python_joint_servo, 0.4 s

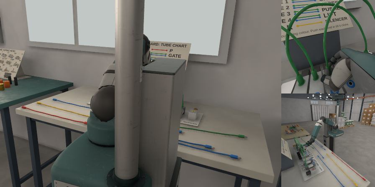R joints 87 56 92 -33 61, 140 -727 56, 56 -56 -60, -66 -75 9, 1, tips 20 35 106, 19 57 108, 7 45 63. Torso joints 647. Base. Camera -202 554 502, 28 -92 -29, -95 -30 4
arm.servo_j([1.512, 0.971, 1.611, -0.567, 1.072])
arm.gripper.move(0.001)
arm.move_thumb(0.020, 0.035, 0.106)
arm.move_index(0.019, 0.057, 0.108)
arm.move_middle(0.007, 0.045, 0.063)
torso.move(0.647)
base.move(0.000, 0.000, 0.000)

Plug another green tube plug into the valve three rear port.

arm.servo_j([1.511, 0.969, 1.613, -0.569, 1.074])
arm.move_thumb(0.020, 0.049, 0.099)
arm.move_index(0.021, 0.043, 0.099)
arm.move_middle(0.007, 0.045, 0.062)
